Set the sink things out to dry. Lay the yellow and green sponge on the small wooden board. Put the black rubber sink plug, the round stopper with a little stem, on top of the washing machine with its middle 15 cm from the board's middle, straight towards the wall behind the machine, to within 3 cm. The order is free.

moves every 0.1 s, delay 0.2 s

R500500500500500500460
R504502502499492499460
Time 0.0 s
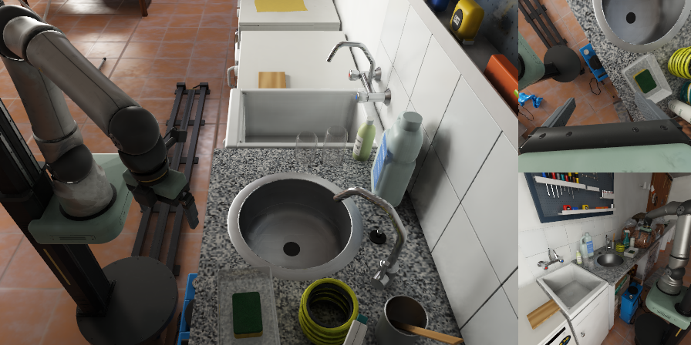C545 R459652367507600504591496459110e386580422

R511506506497480497461
R518510509495470496500
R522511511493463495500
R523512513492459495500
R523512513491458495500
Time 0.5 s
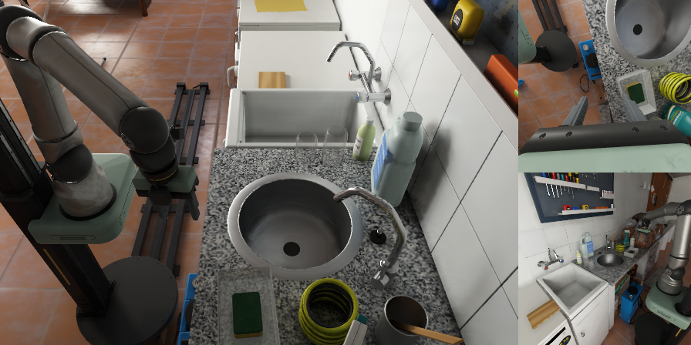C545 R464655370510599502599490493062e387580422

R524513512491458495500
R524512512490459496500
R524512512489459497500
R523512512488459497500
R524512512487459497500
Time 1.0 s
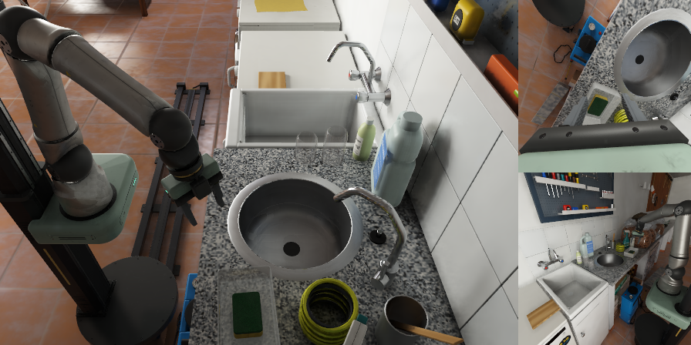C545 R476661376519598497578487562062e390580423

R524512512486460497500
R524512512486460498500
R523512512485460499500
R524512512484460500500
R524512512483460500500
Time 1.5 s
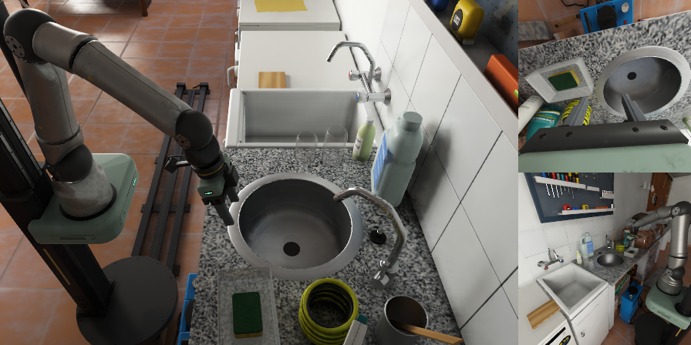C545 R489668383529595491510506599062e394581422

R524511511482461500500
R524511511482462501500
R525511511481462501500
R525511511480462501500
R524511512480462502500
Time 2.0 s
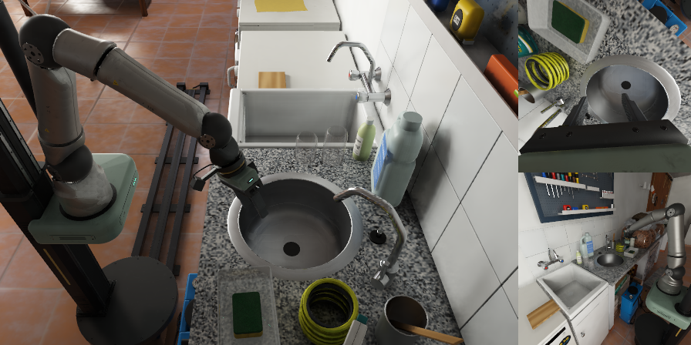C545 R504675390538591485435538566062e402583420

R525511511479463503500
R525511510478464503500
R525511510478464503500
R526511510477464504500
R527511510476465504500
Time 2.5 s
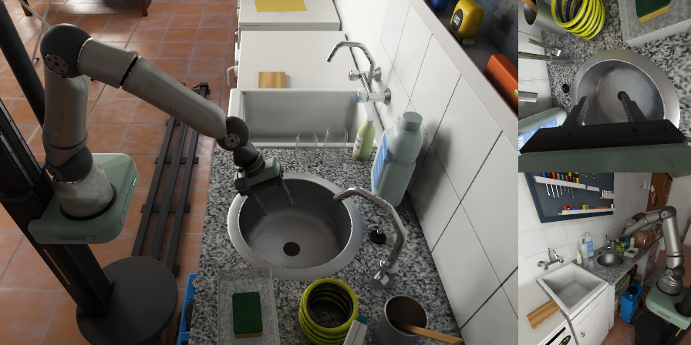C545 R518682397547586480412545489062e411586418

R531512511475466504500
R535514511474468503500
R542516512475472501500e533519508
R547516512478478499500e537524513
R552515508483487496500
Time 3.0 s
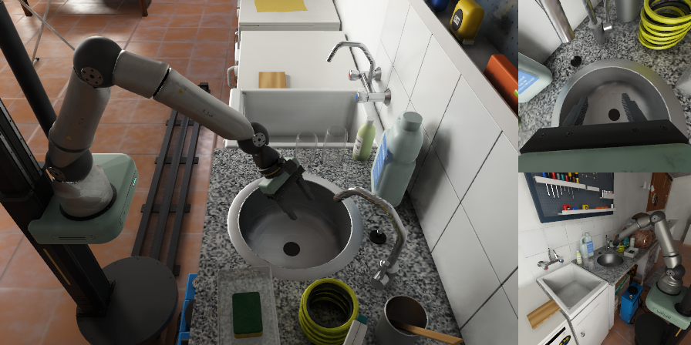C545 R535689403556578473440517422062e424593419

R554513506489495493500
R554510500493499491500
R554507494494501490500
R548503490495502490500
R538500487496501492500
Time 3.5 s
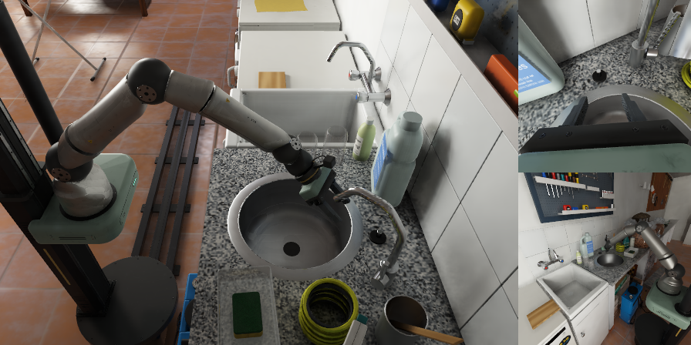C545 R564696406568565466455500411062e445609427

R523497489498501495500
R509498494
R502498498500501498500
R500499499
hold
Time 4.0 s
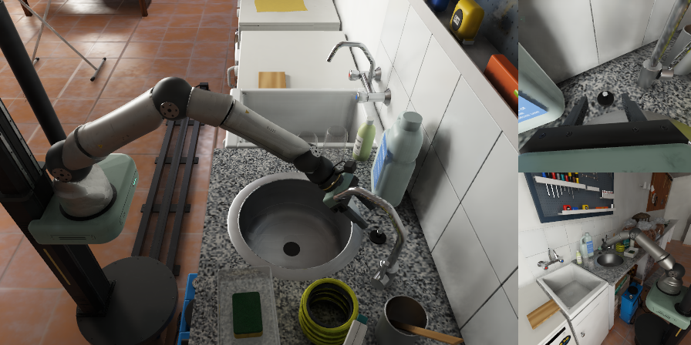C545 R578697402573557462454499411062e455622429

hold
hold
R507511495501500500474
R515521491
R518524490
R516519492
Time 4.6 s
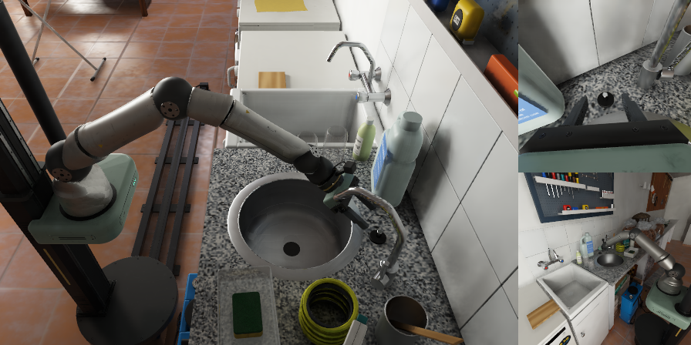C545 R579697402574556462454500411062e456624429

R513514493
R509510495
R504504497
hold
hold
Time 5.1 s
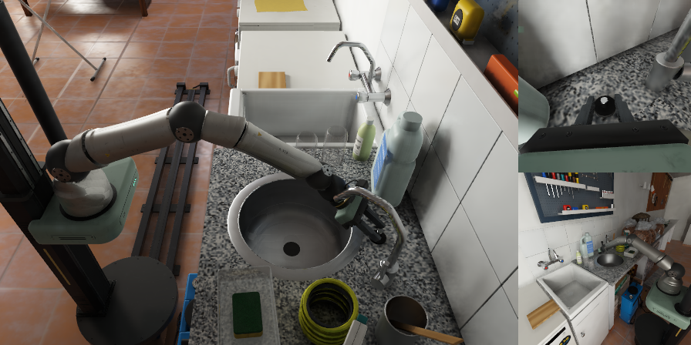C545 R587708397573556462454500411036e462636425

R500499500500500500464
hold
R500500500
hold
hold
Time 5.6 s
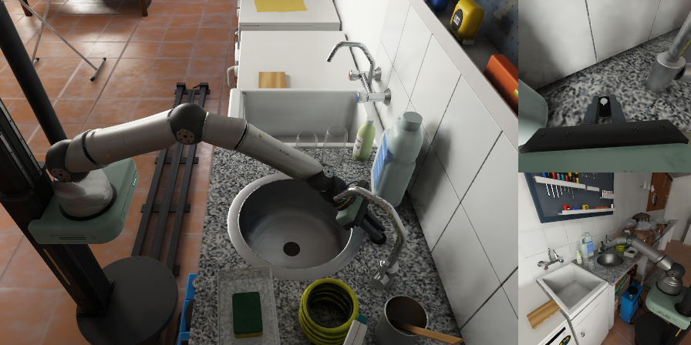C545 R587708397573556462454500411018e463637425

hold
R494491508
R486482518500499501500
R475479528501497504500
R467485533503496508500
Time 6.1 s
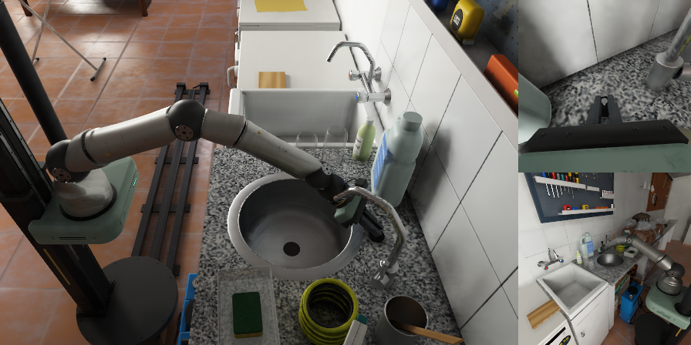C545 R586705399574556462454501411011e462635426

R462488536503495509500
R458491536503494509500
R456494534503494510500
R455494532504495510500
R453494529504495509500
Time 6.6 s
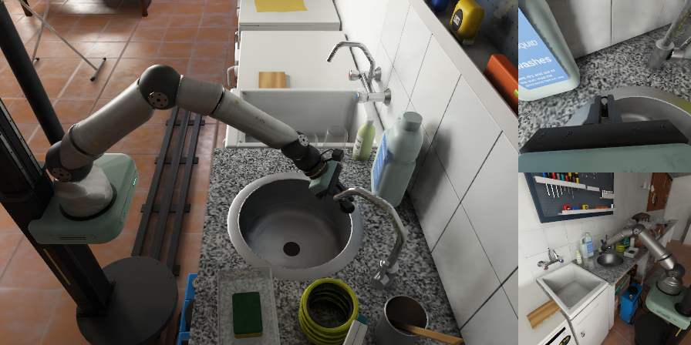C545 R568698415569566470461499408011e449614429

R451492528503494509500
R451491524503494510500
R450489522503494510500
R450487520504494509500
R451487517504495509500
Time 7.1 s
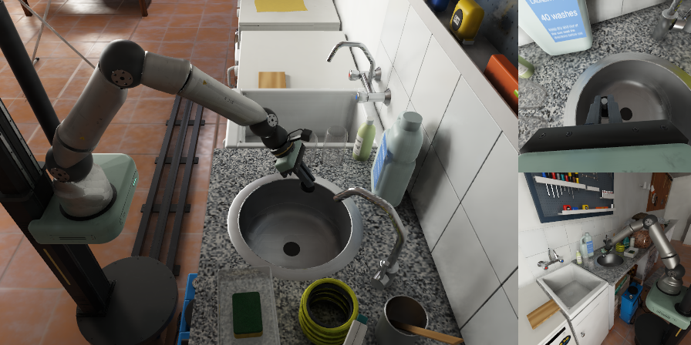C545 R539694432558579482473498404011e433598426

R459488513503496508500
R469490509502497506500
R484495505501498504500
hold
hold
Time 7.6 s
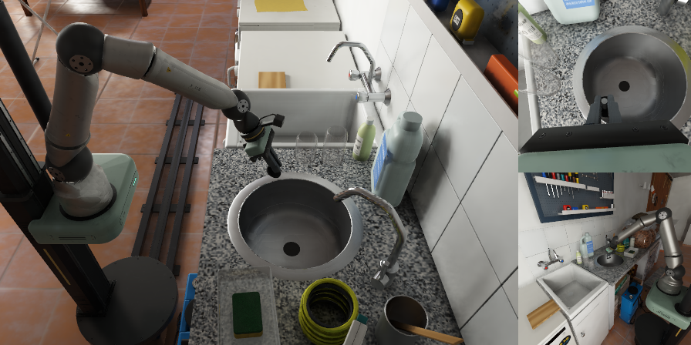C545 R518687439549586490480500402011e416588423

R500500500
hold
B500507506
B500518517
B500530528
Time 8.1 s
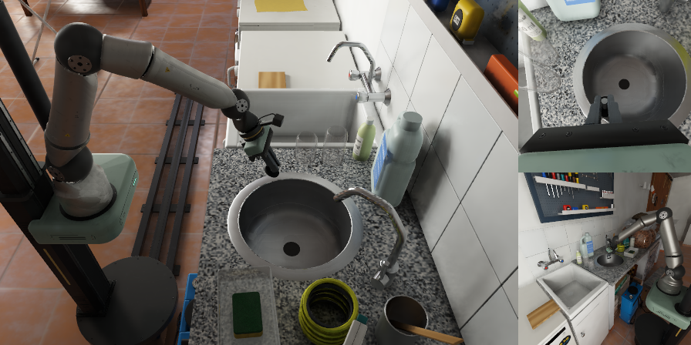C545 R517687439548587490481500402011e415588422

B501541538
B503551546
B505557552
B507561555
B510561556
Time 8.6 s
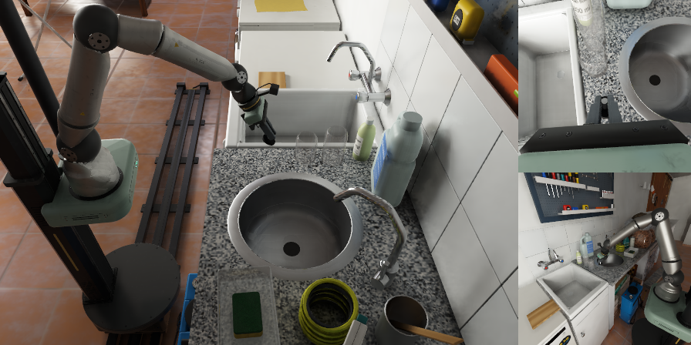C545 R515687475548587496492500400011e416588446

B512559555
B513554551
B514546545
B513536537
B510526526
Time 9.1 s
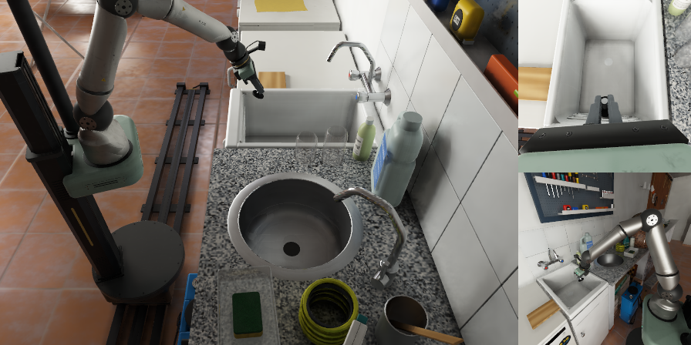C545 R506687539548587506513500401011e415588491

B506515515
hold
hold
hold
hold
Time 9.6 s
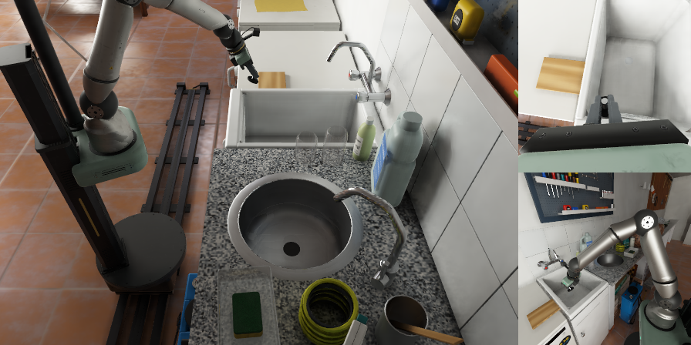C545 R500687565548587510522500402011e414588509

hold
hold
R513503510500501497500
R526505521501503494500
R536508529501504492500
R540508532501504490500
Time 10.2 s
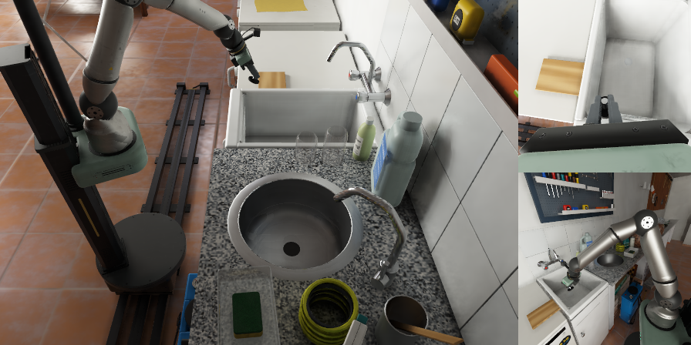C545 R503687565549586510521500402011e416589509

R543510534501505489500
R543510534501505489500
R542511534501505489500
R542512533501505489500
R542515533501504489500
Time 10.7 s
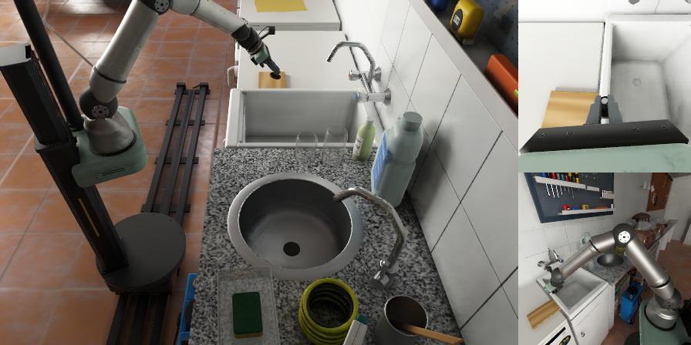C545 R524693583564577507513499401011e430601527

R541518532501504489500
R539523530502505489500
R535526527502505489500
R527528520501503491500
R518527513500502494500
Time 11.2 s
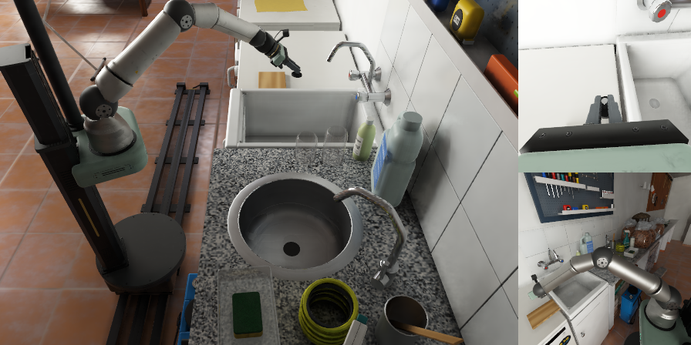C545 R545701600576565503505499400011e440624547

R511521506
R505515502
R501507500
R500502500
hold
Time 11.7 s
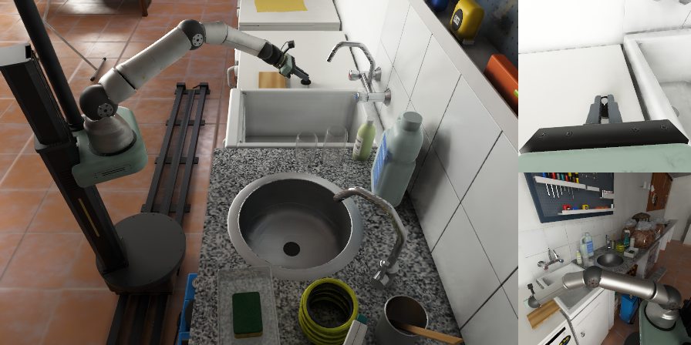C545 R556715608583556500500500400011e445643556

hold
R501501500500500500537
hold
hold
R500500500
hold
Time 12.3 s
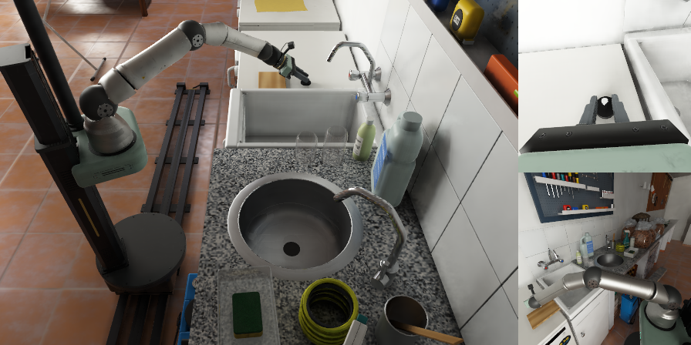C545 R556716608583556500500500400041e445643556

hold
R497493499
R491481497
R484470491501502502532
R479464482501506506500
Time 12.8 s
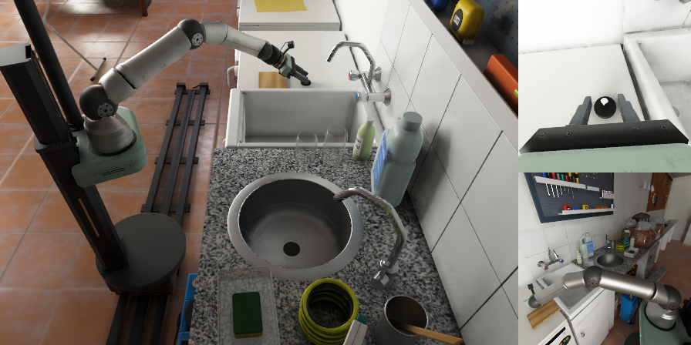C545 R555714607583556500500500400048e444642556

R476464472502508508500
R475468465502508508500e489457470
R476472460502508508500
R478476456502508509500
R477479454502508509500
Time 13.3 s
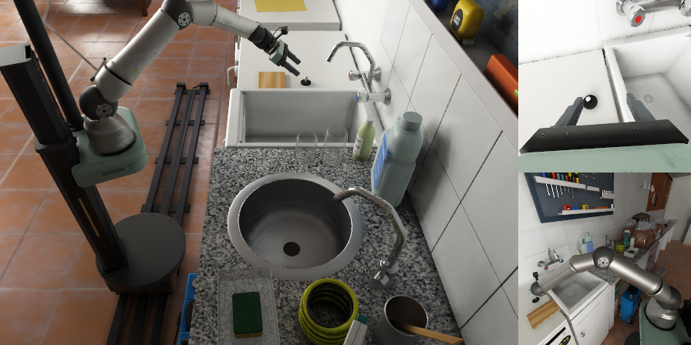C545 R543695594576565493488503401080e438620546

R478482452502508509500
R478484452501508509500
R478485451501508509500
R478485451502508509500
R479486450502508509500
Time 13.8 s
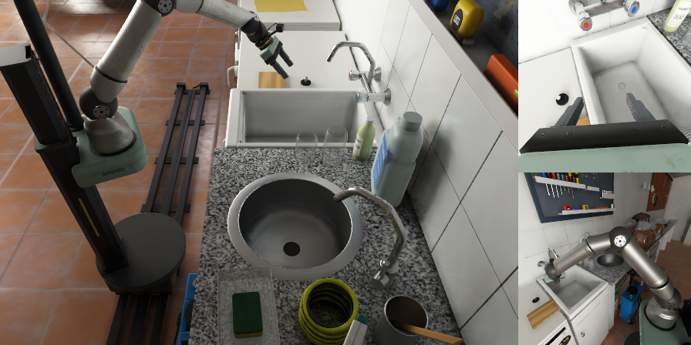C545 R531685568563576485474503404080e430602529

R479487450502508509500
R478487450502509508500
R480488456502508508500
R484491465501506507500
R490495477500504504500
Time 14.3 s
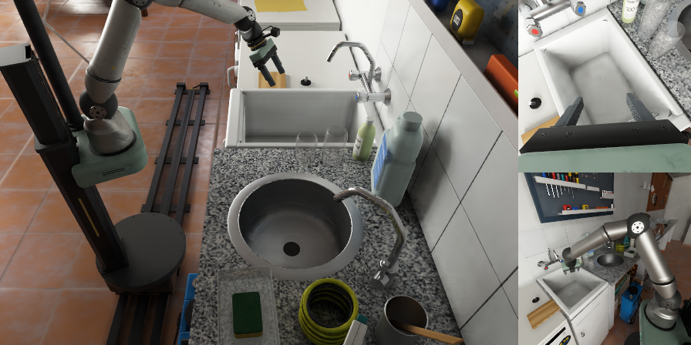C545 R519677541549585480459502409080e419591513

R496498490
R500499498500500501500
hold
hold
B499498497
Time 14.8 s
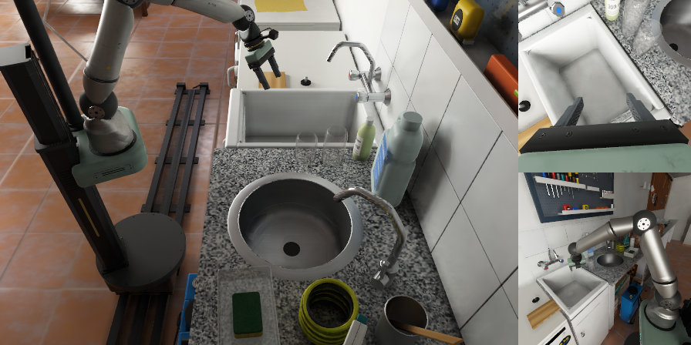C545 R516675533543588478455500411080e415589509

B497494489
B495488477
B493482465
B490477455
B489471446
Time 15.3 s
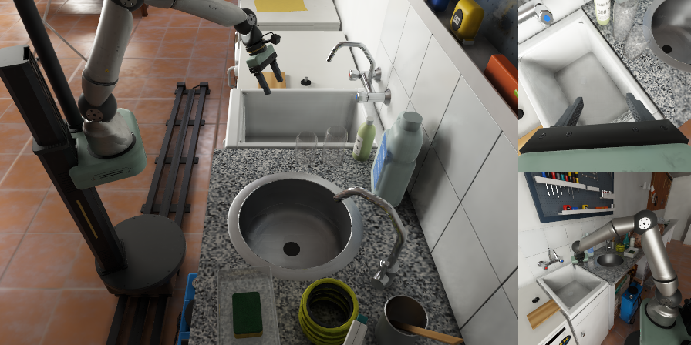C545 R517675522542588476451500413080e416589504

B490466438
B489462431
B490459427
B493457425
B496456424
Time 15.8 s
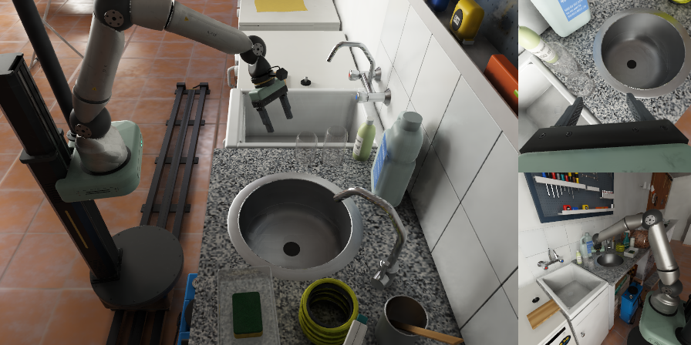C545 R520675467535588467432500427080e417589475

B498457425
R500500500 B500459429
B503463434
B504468442
B505473450
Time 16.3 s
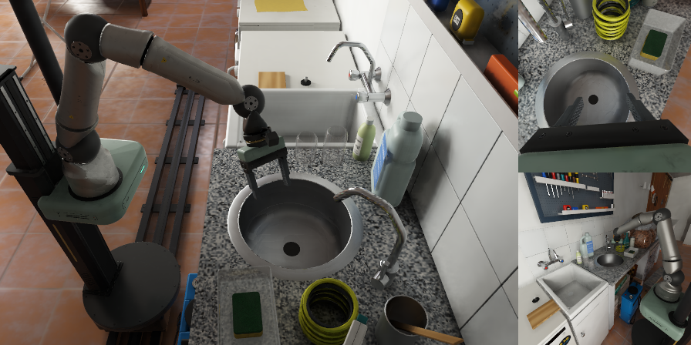C545 R512675399525588459414500449080e415589436

B505478459
B504484470
B503491482
hold
hold
